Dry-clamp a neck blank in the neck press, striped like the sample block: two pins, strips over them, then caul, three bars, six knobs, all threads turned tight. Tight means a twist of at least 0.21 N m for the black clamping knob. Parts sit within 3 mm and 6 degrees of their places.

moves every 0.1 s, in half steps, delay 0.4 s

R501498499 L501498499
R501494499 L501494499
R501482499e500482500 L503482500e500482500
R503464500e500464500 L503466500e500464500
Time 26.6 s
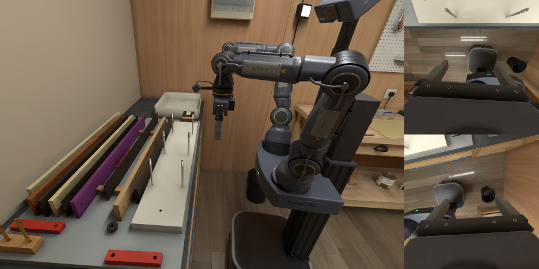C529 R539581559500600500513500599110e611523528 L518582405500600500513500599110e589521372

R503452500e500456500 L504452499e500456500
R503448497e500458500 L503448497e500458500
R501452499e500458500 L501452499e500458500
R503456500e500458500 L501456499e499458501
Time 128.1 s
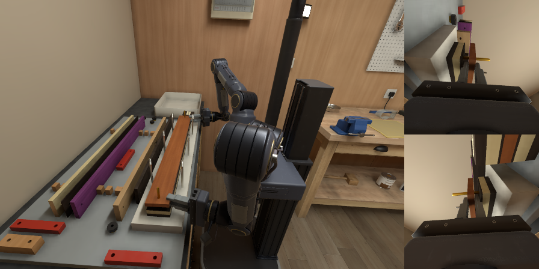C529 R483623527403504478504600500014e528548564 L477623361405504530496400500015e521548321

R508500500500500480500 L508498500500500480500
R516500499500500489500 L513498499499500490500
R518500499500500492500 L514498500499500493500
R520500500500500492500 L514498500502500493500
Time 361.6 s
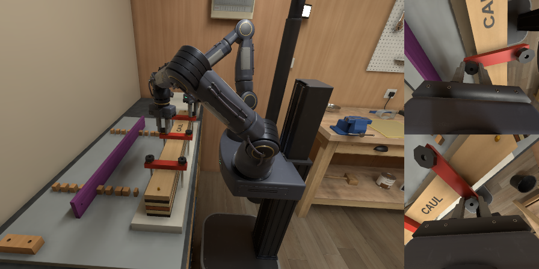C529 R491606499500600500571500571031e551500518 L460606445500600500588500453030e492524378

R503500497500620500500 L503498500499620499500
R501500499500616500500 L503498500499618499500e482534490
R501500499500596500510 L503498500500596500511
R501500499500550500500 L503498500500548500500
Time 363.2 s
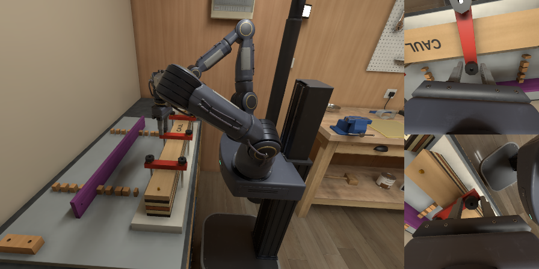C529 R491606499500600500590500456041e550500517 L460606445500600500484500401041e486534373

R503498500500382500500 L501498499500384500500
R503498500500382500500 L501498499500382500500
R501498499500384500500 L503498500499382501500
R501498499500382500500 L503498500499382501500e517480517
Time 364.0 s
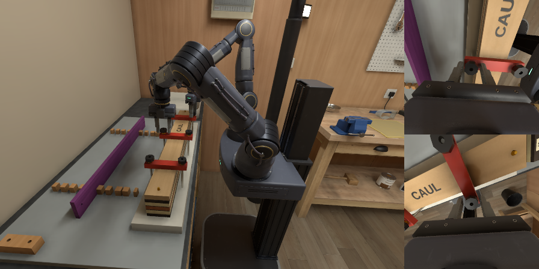C529 R491606499500600500522500598041e551500518 L460606445500600500600500508041e495521380

R501498499500384500500 L501498499500384500500
R501498499500384500500 L501498499500384500500e515486519
R501500499500382500500 L501498499501382501500
R503500500500380500500 L503500497501380501500
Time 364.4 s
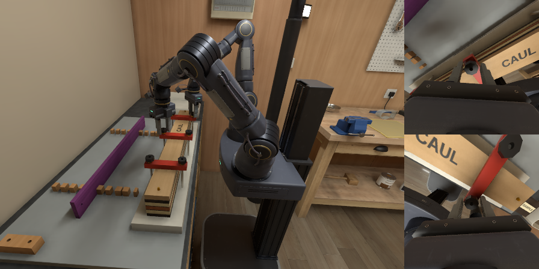C529 R491606499500600500428500570041e551500519 L460606445500600500546500589041e500516386

R503498500499382501500 L503500500500382500500
R503498500499380501500 L503498500500380500500
R501498499500380500500 L501498499500380500500
R501498499501382501500 L501498499500384500500e515490521
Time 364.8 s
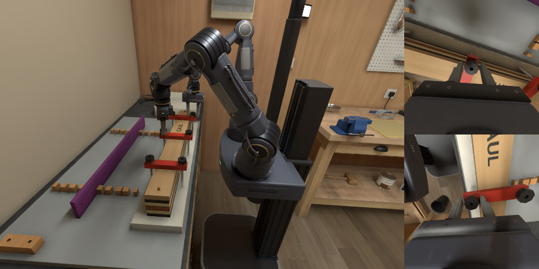C529 R491606499501600500400501500041e550501519 L460606445500600500470500596041e503513389

R501498499501380501500 L501500499501382501500
R504500499500384500500 L503500497499384501500
R503500497500406500500 L504498499500406500500
R501498499500450500500 L503498500500450500500
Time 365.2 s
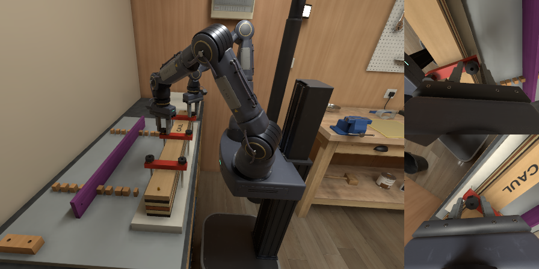C529 R491606499501600500439500421041e550501520 L460606445500600500406500535041e508510396

R501498499
hold
hold
R501498499500500500460 L501498499501500501460
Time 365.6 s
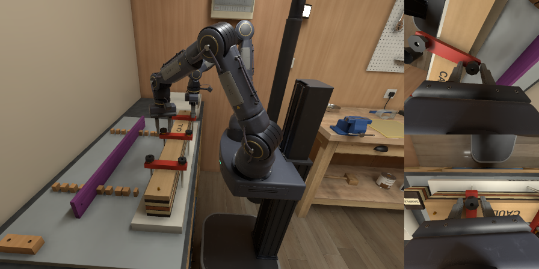C529 R491606499500600501510501400041e550501520 L460606445500600500408500461041e511508401

hold
hold
hold
hold
hold
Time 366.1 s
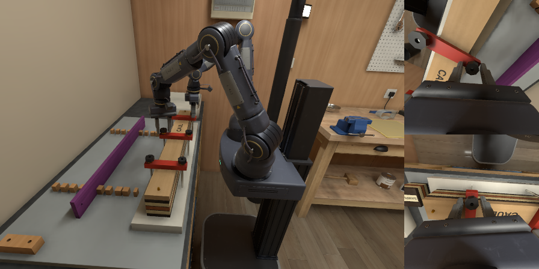C529 R491606499500600500512500401041e550501520 L460606445500600500409500460041e512508401

R503500500500524500500 L504500499499524499500
R503500500500570500500 L504500499499570499500
R503500500500604500500 L504500499500606500500
R503500500500618500500 L504500499500620500500e477512467
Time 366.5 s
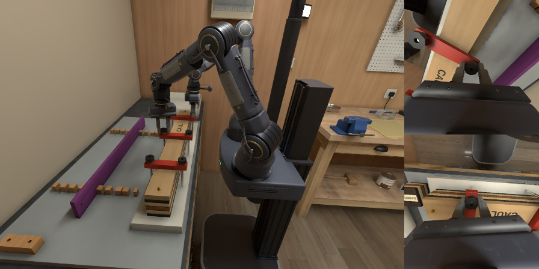C529 R491606499500600500512500401029e550501520 L460606445500600500409500459031e512508401

R503500500500620500500 L504500499500620500500
R503500500500620500500 L504500499500622500500
R503500500500618500500 L504500499500620500500
R503500500500618500500 L504500499499620499500
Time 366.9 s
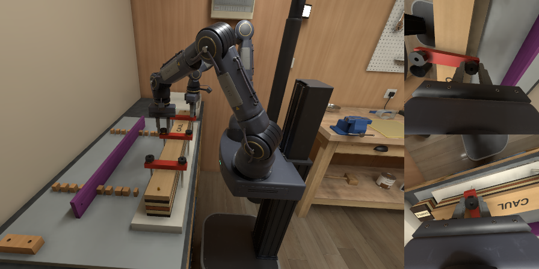C529 R491606499501600500457500410029e550501520 L460606445500600500401500514031e508509396

R503500500500622500500 L504500499499622499500
R503500500500620500500 L504500499499622499500e475520471
R503500500500620500500 L504500499499622499500
R503500500501618499500 L504500499499618499500
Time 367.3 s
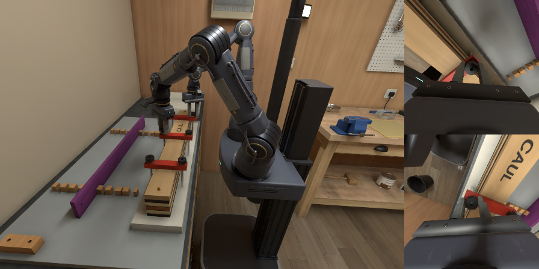C529 R491606499500600500406500466029e550501520 L460606445500600500440499580031e505511392

R503500500501616499500 L504500499500618500500
R503500500500616500500 L504500499500618500500
R503500500500618500500 L504500499499620499500e476526478
R503500500500620500500 L504500499499622501500
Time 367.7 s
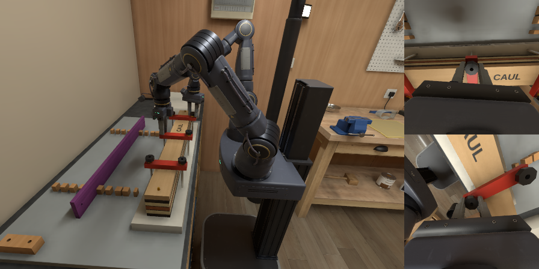C529 R491606499500600499423500564029e551500519 L460606445500600501537499593031e500516385

R503500500500622500500 L504498499500622500500
R503500500500620500500 L504498499500620500500
R503500500500618500500 L504498499500620500500e475530480
R503500500500620500500 L504498499500622500500
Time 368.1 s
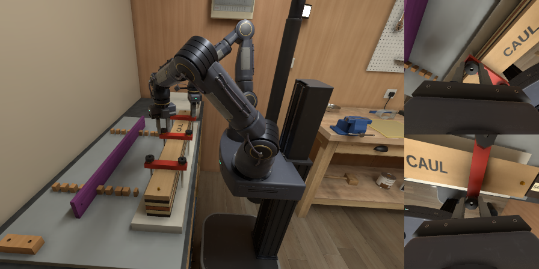C529 R491606499500600500500500600029e551500519 L460606445500600500596500530031e496521381

R503500500500620500500 L503498500500622500500
R503500500500620500500 L503498500500620500500
R503500500500618500500e496498487 L501498499499618501500e480532486
R503500500500618500500 L501498499499620501500
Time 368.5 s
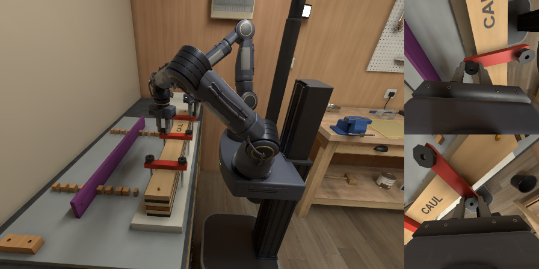C529 R491606499500600500571500571029e551500518 L460606445500600500588500453031e492525378

R503500500500616500500 L501498499500618500500
R503500500500620500500 L501498499500618500500
R503500500500598500512 L501498499500596500510e483530491
R503500500500548500500 L501498499499548501500
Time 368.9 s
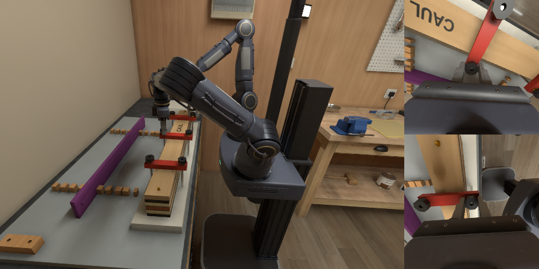C529 R491607499500600500597500477029e551500517 L460606445500600500506500400031e487533373

R503500500500512500500 L503498500500514500500
L503500500500502500500
hold
R501498499
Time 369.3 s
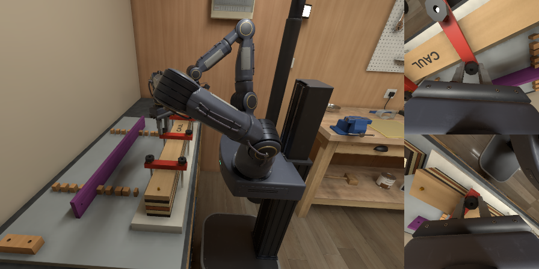C529 R491607499500600501558500418029e550499516 L460606445500600500439500421031e484537372

R501498499500478500500 L503498500500476500500
R501498499500430500500 L503498500500430500500
R501498499500394500500 L501498499500396500500
R501498499500382500500 L503498500500382500500e515474510
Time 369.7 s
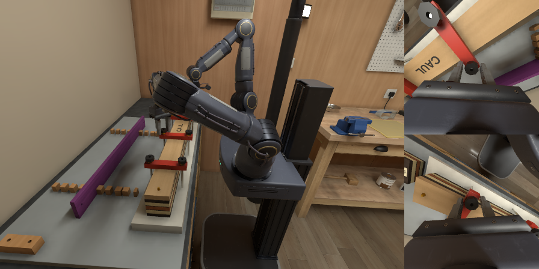C529 R491607499500600501553500415041e550499516 L460607445500600500434500425041e484538372

R503498500500380500500 L503498500500380500500
R503498500500380500500 L501498499500380500500
R501500499500380500500 L501498499501380501500
R501500499500380500500 L503498500501380501500e517476514
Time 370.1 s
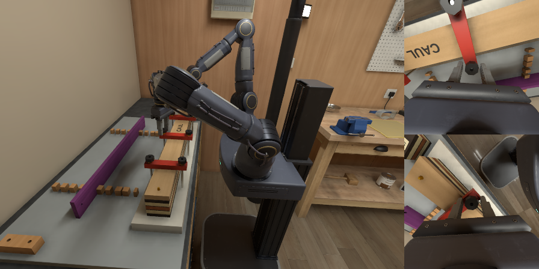C529 R491607499500600501590500457041e550500516 L460606445500600500485500401041e487532374

R501498499500380500500 L504500499500380500500
R503498500500384500500 L501500499500384500500
R503498500500382500500 L501498499500382500500
R501500499500382500500 L503498500500382500500
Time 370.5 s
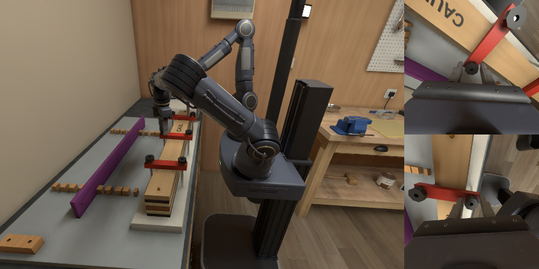C529 R491607499500600500594500533041e551500517 L460606445500600500559500419041e490527376

R501500499500380500500 L503498500500382500500e515480519
R501498499500380500500 L501498499500380500500
R503498497500382500500 L501498499500380500500
R504498499500380500500 L503498500500382500500
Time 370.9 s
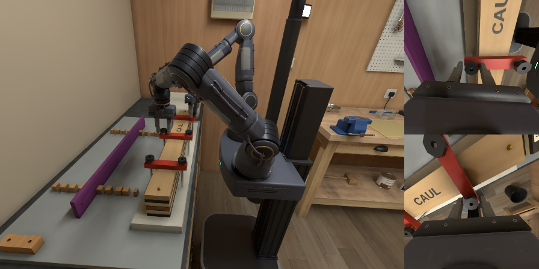C529 R491607499500600500533500595041e551500518 L460607445500600500600500497041e494522380

R503500500500380500500 L503498500501382501500
R501500499501382501500 L503500497500382500500e517486520
R501498499501382501500 L503500497500382500500
R501498499500380500500 L501498499500380500500
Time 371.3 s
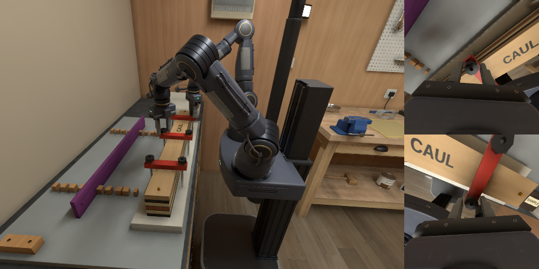C529 R491607499500600499446501584041e550500518 L460606445500600500565500576041e499517384

R501498501500380500500 L503498500500380500500
R501498499500380500500 L503498500500382500500
R501498499500382500500 L501498499500384503500e515490521
R501500499500384500500 L501498499500384503500
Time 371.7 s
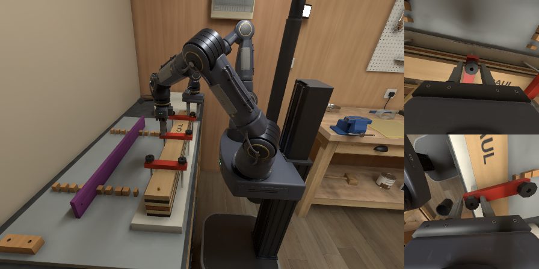C529 R491607499500600500401500511041e550501519 L460607445500600500482500598041e503513389

R503500500500382500500 L503500497500382500500
R503498500499380501500 L503498497500380500500
R501498499499404501500 L503498500500404500500
R503498497500450500500 L503498500501450501500
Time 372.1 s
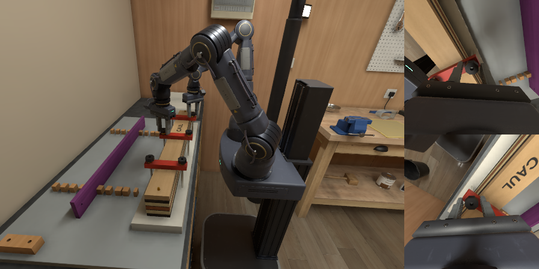C529 R491607499501600500430500428041e550501519 L460606445500600500411500546041e507510395

hold
hold
hold
hold
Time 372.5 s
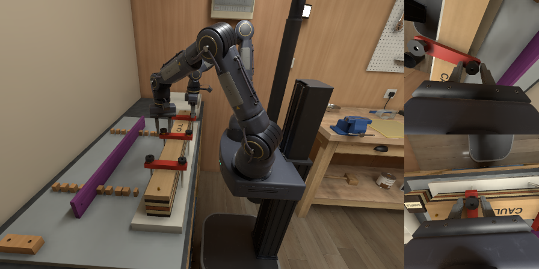C529 R491607499500600500505500400041e550501520 L460606445500600500406500466041e511508401

R501500499500500500460 L501500499500500500460
hold
hold
hold
hold
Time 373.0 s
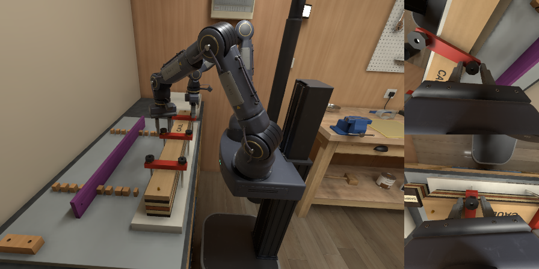C529 R491607499501600500512500401041e550501520 L460606445500600500408500460041e512508401

hold
R503498500501506501500 L504498499500506500500
R503498500501546501500 L504498499500546500500
R503498500500592500500 L504498499500592500500
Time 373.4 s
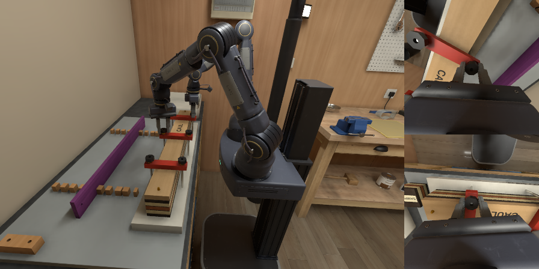C529 R491607499501600500512500401031e550501520 L460607445500600500408500460029e511508401

R503498500500612500500 L504498499500614500500
R503498500500616500500 L504498499500618500500e476512470
R503498500500620500500 L504498499500620500500
R503498500500620500500 L504498499500620500500
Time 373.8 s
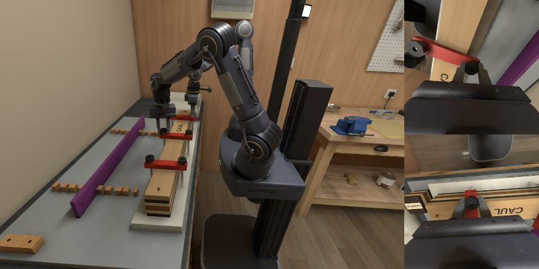C529 R491607499500600500487500401031e550501520 L460607445500600500401500483029e511508400

R503498500500620500500 L504498499500620500500
R503498500500618500500 L504498499500618500500
R503498500500620500500 L504498499500622500500e476520473
R503498500500616500500 L504498499500618500500
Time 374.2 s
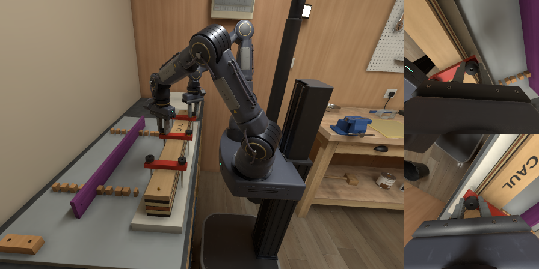C529 R491607499500600500415500447031e550501520 L460607445500600500424500565029e506511394

R503498500500618500500 L504498499500618500500
R503498500500620500500 L504498499500620500500
R503498500500622500500 L504498499500622500500
R503498500500618500500 L504498499500620500500e475524477
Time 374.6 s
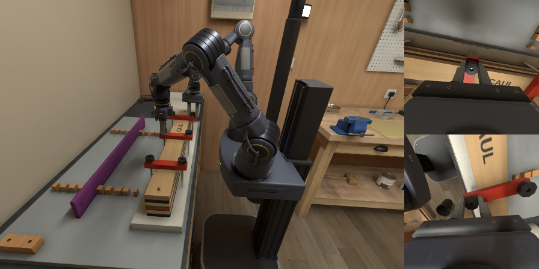C529 R491607499500600500406500533031e550501519 L460607445500600500504500600029e502514388

R503498500500620500500 L504498499500622500500
R503498500500618500500 L504498499500620500500
R503498500499620499500 L504498499500622500500
R503498500499622499500 L504498499500622500500e478530480
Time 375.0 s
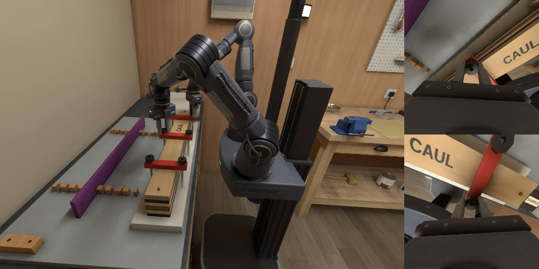C529 R491607499500600500468500595031e551500519 L460607445500600500580500559029e498518384

R503498500500618500500 L503498500500618500500
R503498500500618500500 L503498500500618500500
R503498500500618500500 L503498500500618500500
R503498500500618500500e497496489 L503498500500618500500e479532484
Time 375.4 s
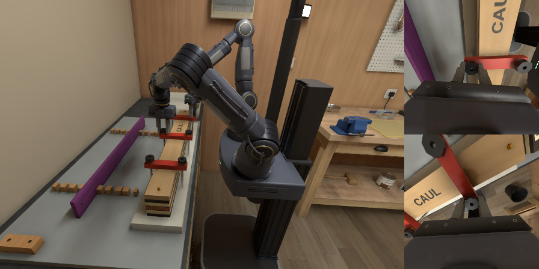C529 R491607499500600500554500584031e550500518 L460607445500600500596500473029e494523379

R503498500500616500500 L503498500500618500500
R503498500500620500500 L503498500500620500500
R503498500500620500500 L503498500500618500500e482534487
R503498500500616500500 L501498499500614500500
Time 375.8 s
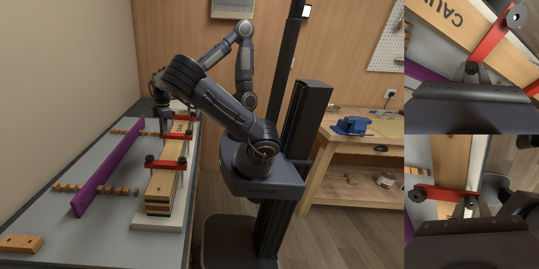C529 R491607499500600500599500511031e550500518 L460607445500600500539500408029e489528376

R503498500500572500500 L501498499500572500500
R503498500500528500500 L503498500500528500500
hold
hold
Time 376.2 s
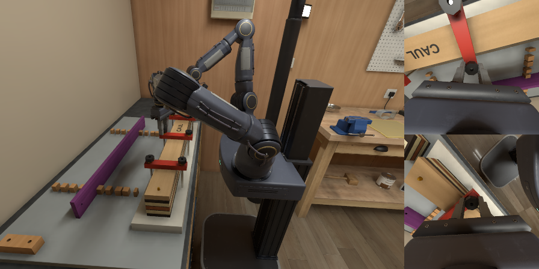C529 R491607499500600500570500429031e550500516 L460607445500600500453500412029e485535372

R503498500500498500510 L501498499500500500512
hold
R503498500500500500500
hold
hold
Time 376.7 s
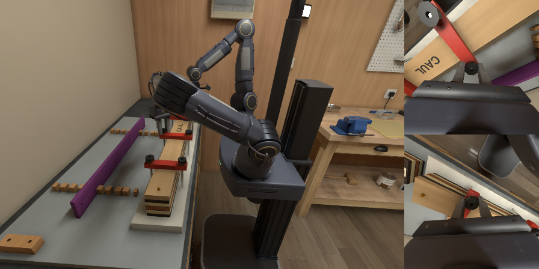C529 R491607499500600500552500415031e550500516 L460607445500600500434500425029e484538372

hold
R501498499500494500500 L503498500500494500500
R501498499500456500500 L503498500500456500500
R501498499500410500500 L503498500500410500500e510480507
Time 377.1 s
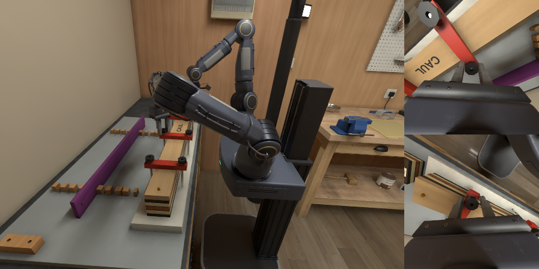C529 R491607499500600500553500415041e550500516 L460607445500600500434500425041e484538372

R501498499500386500500 L503498500500388500500
R503500500500382500500 L503498500499384501500
R503500500500384500500 L503498500499386501500e515474513
R501498499500384500500 L503498500501386501500
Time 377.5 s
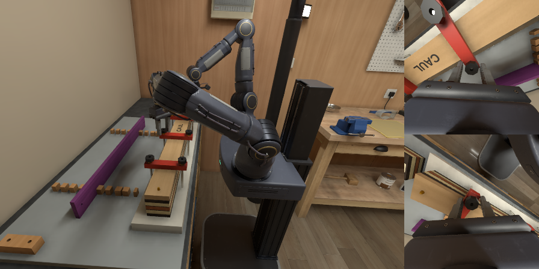C529 R491607499500600500564500423041e550500516 L460607445500600500445500416041e485537372

R501498499500382500500 L501500499501384501500
R503498500500384500500 L501498499500386500500
R503498500500380500500 L503498500500382500500
R501498499500382500500 L503498500500382500500e517478514
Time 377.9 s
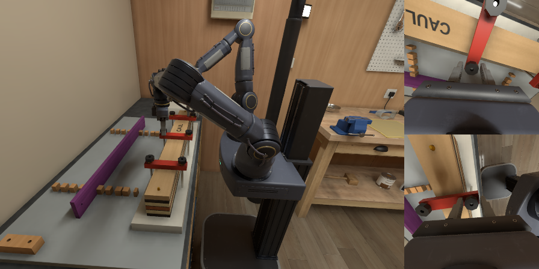C529 R491607499500600500599500511041e550500517 L460607445500600499539499408041e489529375

R501500499500382500500 L503498497500384500500
R501500499500384500500 L503500497500384500500
R504498499500382500500 L503498500501382501500
R504498499500380500500 L501498499500382500500
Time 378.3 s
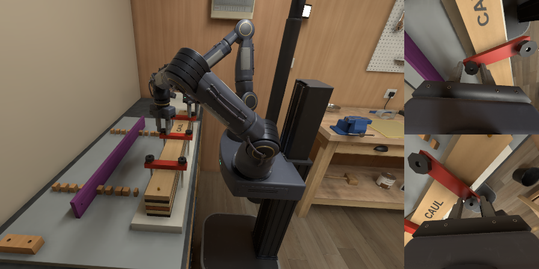C529 R491607499500600500563500578041e550500518 L460607445500600500592500461041e492524379

R501498499500382500500 L501498499500386500500e514484517
R501500499500384500500 L501498499500386500500
R501500499500380500500 L501500499500382500500
R503498500500382500500 L503498500500384500500
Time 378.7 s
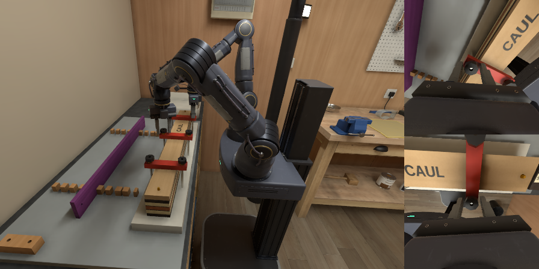C529 R491607499500600500479500598041e550500518 L460607445500600500588500547041e497519382

R503498500500382500500 L503498500501382501500
R501498499500384500500 L501498499500384500500
R501498499500380500500 L501500499500382500500e515490521
R500498500499382501500 L501500499499386501500
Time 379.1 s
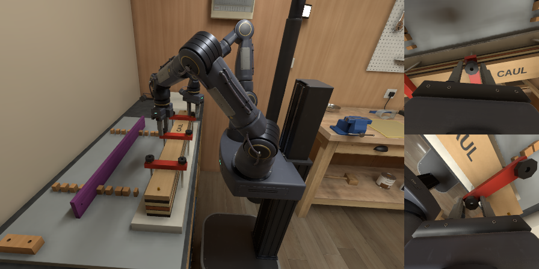C529 R491607499500600500406500535041e550500519 L460607445500600500510500599041e502514388

R501498499499382501500 L504498499500384500500
R503500500500388500500 L503496500501388501500
R503500500501428501500 L501498499500428500500
L501500499500472500500
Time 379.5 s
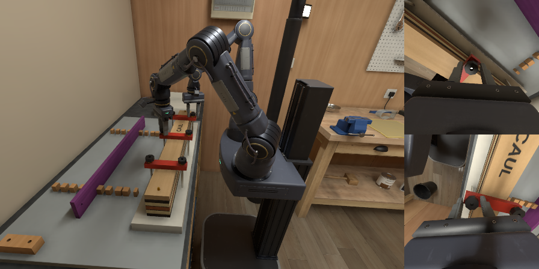C529 R491607499501600500409501459041e550501519 L460607445500600500437500578041e505512392

R503498497500496500500
R503498497 L503498497
hold
hold
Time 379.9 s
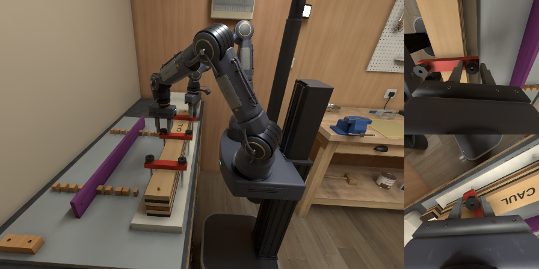C529 R491607499500600500462500408041e550501520 L460607445500600500401500515041e509510397

hold
R501498499500500500460 L501500499500500500460
hold
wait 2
L504498499
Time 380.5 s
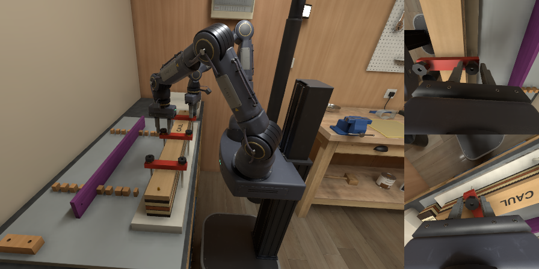C529 R491607499500600500463500407041e550501520 L460607445500600500401500513041e509509397

hold
R503500500500522500500 L504498499500522500500
R503500500500570500500 L504498499500570500500
R503500500500606500500 L504498499500606500500
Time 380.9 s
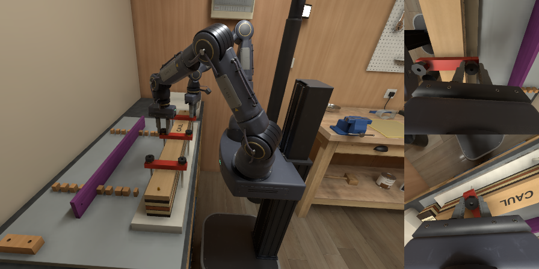C529 R491607499500600500463500407030e550501520 L460607445500600500401500513030e509510397

R503500500500618500500 L504498499500618500500e476514470
R503500500500616500500 L504498499500618500500
R503498500500618500500 L504498499500620500500
R503498500500620500500 L503498500500622500500
